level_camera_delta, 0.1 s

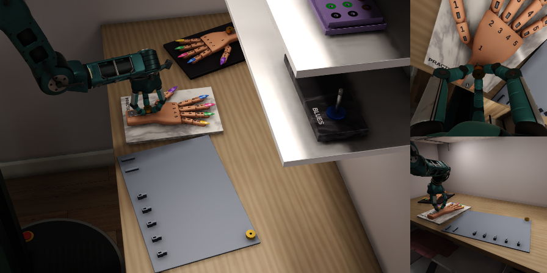R -170 1325 1407, 0 100 0, 24 0 -97, 23, tips 0 -20 152, 17 10 152, -18 10 153. Base. Camera 1389, 0 72 70, 100 0 0

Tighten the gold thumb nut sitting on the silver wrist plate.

R501500500500451500504t500497500i502501500m497502500 B500500500
